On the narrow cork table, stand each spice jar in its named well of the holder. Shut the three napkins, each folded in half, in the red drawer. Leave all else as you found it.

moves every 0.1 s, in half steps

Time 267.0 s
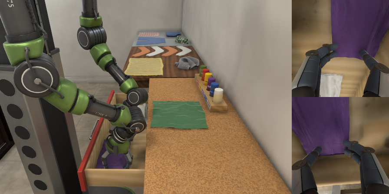C527 R475658406502600500600498498055t500443646i512515647m488515647e433546376 L475658452501600500400501502055t500557645i512485646m488485647e441545491

R500514500 L500516500
R498512501 L500512500
R500508500 L500510500
L498506501
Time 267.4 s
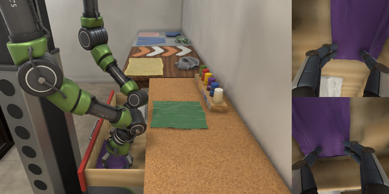C527 R475660406502600500600498498055t500443646i512515647m488515647e435546377 L475660452501600500400501502055t500557645i512485646m488485647e442545490

R498502501 L498504501
R496500501 L496502499
R494500500 L494500500
R492500500 L492500500
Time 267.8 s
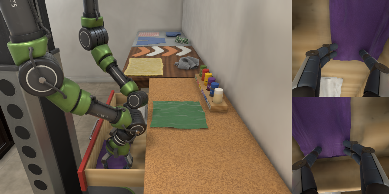C527 R474660407502600500600498498055t500443646i512515647m488515647e435546377 L475661451501600500400501502055t500557645i512485646m488485647e443545490

R489500499 L490500501
R488500501 L488500501
R485500500 L485498500
R485500500 L485498500
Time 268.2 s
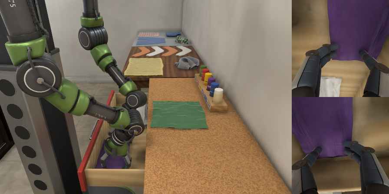C527 R473661407502600500600498498055t500443646i512515647m488515647e434546377 L474661452501600500400501502055t500557645i512485646m488485647e442545491

R485500500 L485500500
R487500499 L488500501
L492500500
hold
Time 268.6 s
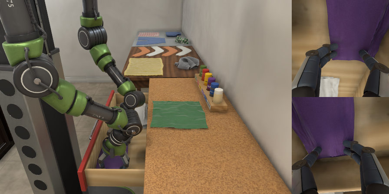C527 R471661406502600500600498498055t500443646i512515647m488515647e432546376 L472661452501600500400501502054t500557645i512485646m488485647e441545492

hold
hold
R504498501 L504500501
R509498502 L508500500
R515498500 L515500500
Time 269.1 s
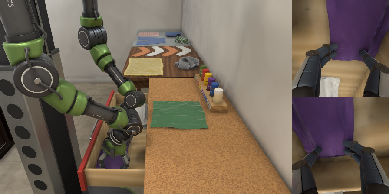C527 R472660407502600500600498498055t500443646i512515647m488515647e433546376 L472661452501600500400501502055t500557645i512485646m488485647e441545491

R518500499 L518500499
R522500498 L523500500
R527500499 L527500499
R529500500 L529500500
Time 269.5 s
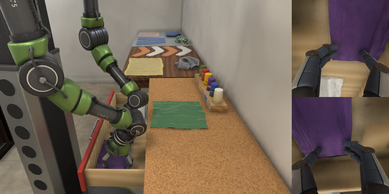C527 R476661406502600500600498498055t500443646i512515647m488515647e435546378 L476661452501600500400501502054t500557645i512485646m488485647e443545490

R531500500 L531500500
R529500498 L531500498
R531498498 L529498498
R527500499 L527498499
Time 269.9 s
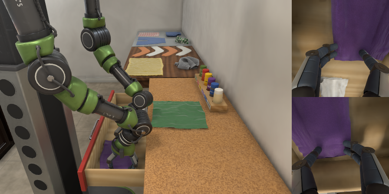C527 R480661406501600500600499498055t500443646i512515647m488515647e440545379 L481661451501600500400501502054t500557645i512485646m488485647e446546487

R525498500 L525498500
R521498501499500498500 L523498500499500498500
R518498499 L518498499499500496500
R518498499500500494500 L516498500500500494500
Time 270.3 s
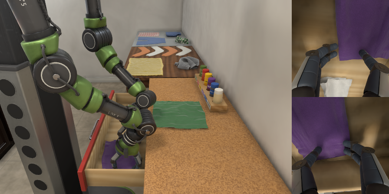C527 R484661406502600500600498498055t500443646i512515647m488515646e443545381 L485661451502600499400502502054t500557645i512485646m488485647e448546485

R515496500500500494500 L514496498500500492500
R512496499500500492500 L512496499
R508496500 L510496499500500494500
R506494500498500494500 L506494500
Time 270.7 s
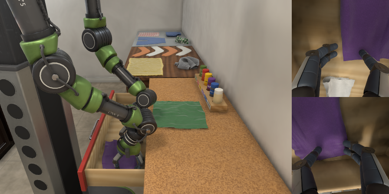C527 R486660406506600500600494498055t500443646i512515647m488515646e443545380 L487660451506600500400506502054t500557645i512485646m488485647e447546486

R502490501 L502490501
R498484501 L498486501
R496480499 L496482501
R496484499 L496484501
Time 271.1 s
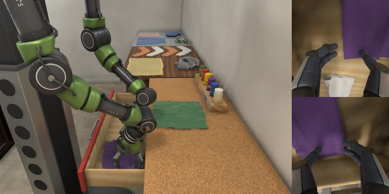C527 R487658406507600499600493498055t500443646i512515647m488515646e440545379 L487658451506600500400506502054t500557645i512485646m488485647e446546487

hold
hold
hold
hold
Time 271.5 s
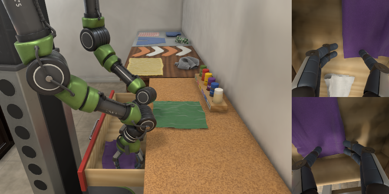C527 R487657406507600499600493498055t500443646i512515647m488515646e439545379 L487657451506600500400506502054t500557645i512485646m488485647e445546487

R490496501t500508500i500511500m500511500 L489494499t500491500i500489500m500489500
R480490501t500512500 L479490499t500488500
R467486501501500502500t500511500i500510500m500510500 L467486501t500488500i500490500
R461484500t500511500 L459484501t500488500
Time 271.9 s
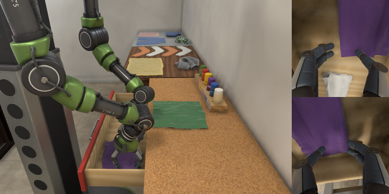C527 R484656406506600499600494498054t500453646i512525647m488525647e437546378 L484656451506600500400506502053t500546645i512475646m488475647e443545489

R457486501t500512500 L455486502501500502500t500488500
R452490500501500502500t500512500 L452490500t500488500
R452492500501500504500t500512500 L452494500499500504500t500488500
R451494501t500501500i500499500m500499500 L452496500t500499500i500501500m500501500
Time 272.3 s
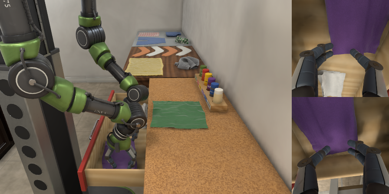C527 R477654406505600500600495498042t500467646i512526647m488526647e430546375 L477654452505600500400505502040t500532646i512474646m488475647e439545493

R452496500501500504500t500503499i500497499m500497499 L452496500499500504500t500497499i500504499m500504499
R452498500t500504500i500500499m500501500 L452496500t500498500i500499500m500500499
R457498501501500504500i500501500m500501500 L457496501t500494499i500502499m500502499
R461498500t500505500 L461498502499500502500t500492499i500504499m500503499
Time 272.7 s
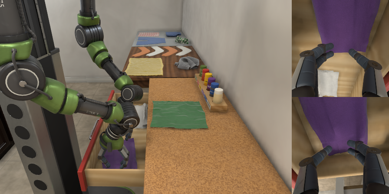C527 R469654407503600500600497498038t500470646i512525646m488526646e425546372 L470654452503600500400503502036t500529645i512476646m488476646e436544497

R469498500t500502499i500499500m500498500 L469500502t500500501i500499500m500498500
R477500500499500502500t500505498i500495499m500495499 L477500500t500500501m500497501
R486500502t500501500i500501500m500501500 L485500500501500502500t500501501i500496501
Ri500501501
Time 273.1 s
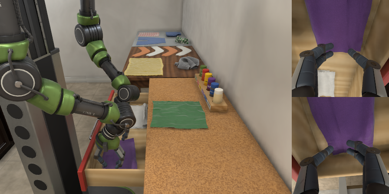C527 R466654407502600500600498498033t500474645i512524646m488524646e423546371 L466654452503600499400503502036t500528646i512475646m488475647e435543499

Ri500503501m500503501
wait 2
L505504497
L511510493
L514514492
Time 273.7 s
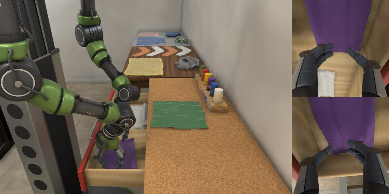C527 R466654407502600500600498498036t500473645i512526647m488526647e423546371 L467654452502600500400502502036t500527646i512474646m488474647e436544498

L514518492
L511520495
L510520497
L508518498
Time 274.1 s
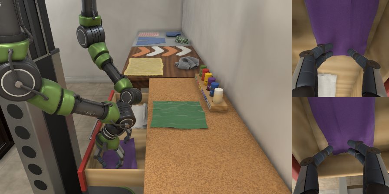C527 R466654407502600500600498498036t500473645i512526647m488526647e423546371 L469657450502600500400502502036t500527646i512474646m488474647e439544495

L504518501
L502516499
L500514500
L499510498
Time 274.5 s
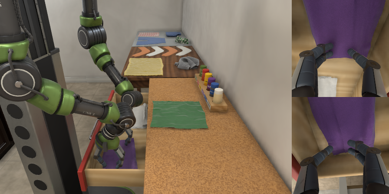C527 R466654407502600500600498498036t500473645i512526647m488526647e423546371 L470660450502600500400502501036t500527646i512474646m488474647e441545493

L500508500
L502506499
L508504500
L513504501
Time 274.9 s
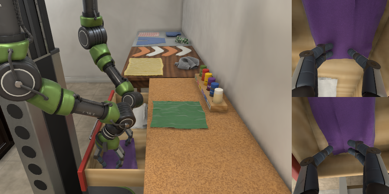C527 R465654407502600500600498498036t500473645i512526647m488526647e423546371 L470661450502600500400502502036t500527645i512474646m488474647e441545492

L519504501
L523504502
L525504501
L525504501t500499500
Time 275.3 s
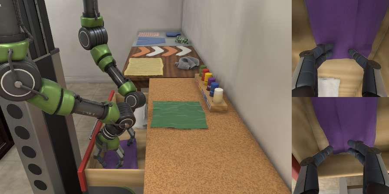C527 R466654407502600500600498498036t500473645i512526647m488526647e423546371 L473661450501600500400501502037t500528645i512474646m488474647e442545491

L523504502
L521504502
L519504503t500498500
L517504502
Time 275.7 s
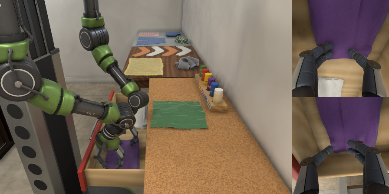C527 R466654407502600500600498498036t500473645i512526647m488526647e423546371 L476661451501600500400501502036t500528645i512474646m488474647e444546489

L515502500
L511494501
L504484501
L494472502
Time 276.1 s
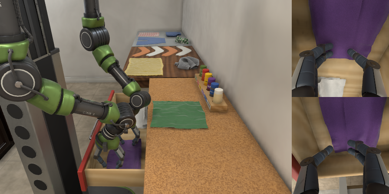C527 R466654407502600500600498498036t500473645i512526647m488526647e423546371 L478660451502600500400502502035t500526645i512474646m488474647e444546488

L480464501t500501500
L465466501
L452476500
L448484500
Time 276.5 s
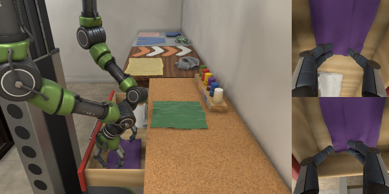C527 R466654407502600500600498498036t500473645i512526647m488526647e423546371 L474655451502600500400502501036t500527645i512474646m488474647e439545493

L450492499
L456496499
L466498499
L477498500
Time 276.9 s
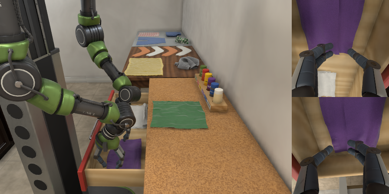C527 R466654407502600500600498498036t500473645i512526647m488526647e423546371 L467654451502600500400502502036t500527645i512474646m488474647e437544498

hold
hold
L498500499
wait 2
R501504496t500502500i500498500m500498500 L500504500t500498500i500501500m500502500
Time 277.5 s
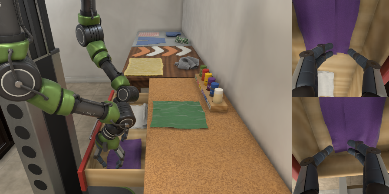C527 R466654407502600500600498498036t500473645i512526647m488526647e423546371 L466654451502600500400502502036t500527645i512474646m488474647e436543499

R502508493t500505499i500495499m500495499 L501508502t500495499i500504499m500505499
R504512491t500501500i500498500m500498500 L499514502t500499500i500501500m500502500
R504516491 L499518502m500499500
R504518491i500501500m500501500 L498518501m500498501
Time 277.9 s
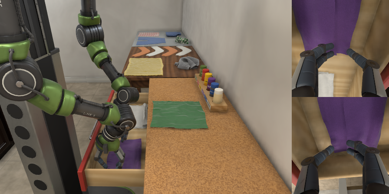C527 R466656405502600500600498498032t500475645i512523647m488524647e425546372 L466656451502600500400502502032t500525645i512476646m488476647e437544498

R504520493i500501500 L498518501m500499500
R503518495 L498518501
R501518498 L498516501
R499516498 L500514500
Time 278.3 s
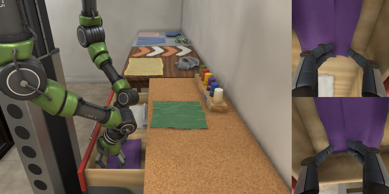C527 R467659405502600500600498498033t500474645i512524647m488524647e427546373 L465659451502600500400502502033t500526645i512475646m488476647e439544496

R498514501 L500512500
R500512500 L500510500
R498510501 L498508501
R500508500 L498506501
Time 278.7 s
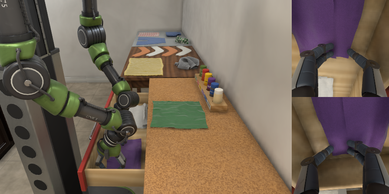C527 R467660405502600500600498498033t500474645i512524647m488524647e428546374 L466661451502600500400502501033t500526645i512475646m488476647e439544496

R498506501 L498506501
R498504501
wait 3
Rt500504500i500495500m500495500 Lt500496500i500504500m500505500
hold
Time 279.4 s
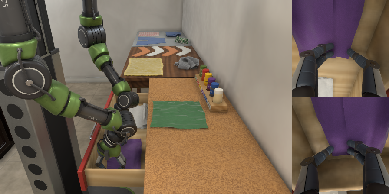C527 R467661405502600500600498498032t500475645i512524647m488524646e428546374 L465661451502600500400502502032t500525645i512476646m488476646e440544495

Ri500495500 Li500504500
Rt500504500i500495500m500495500 Lt500496500i500504500m500505500
Ri500495500m500495500 Li500504500
Rt500503501i500495500 Lt500497500i500504500m500504500
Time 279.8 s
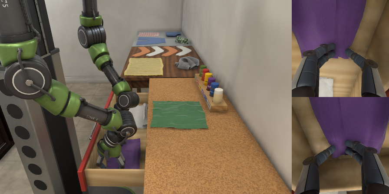C527 R467661405502600500600498498020t500480645i512518647m488517646e428546374 L466661451502600500400502502021t500520645i512481646m488482646e440544495

Rt500503501i500495500m500495500 Lt500497500i500504500m500504500
Rt500504500i500495500m500495500 Li500504500m500504500
Rt500505500i500495500 Lt500497500i500504500m500504500
Rt500505500i500495500m500495500 Li500504500m500504500
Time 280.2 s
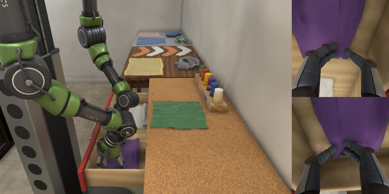C527 R466661405502600500600498498013t500483645i512513647m488513646e428546374 L465661451502600500400502502016t500518645i512485646m488485646e440544495

Ri500495500m500495500 Lt500497500i500504500m500504500
Rt500505500i500495500m500495500 Li500504500m500504500
Rt500505500i500495500m500495500 Lt500502500i500504500m500504500
Rt500505500i500495500m500495500 Li500504500m500504500
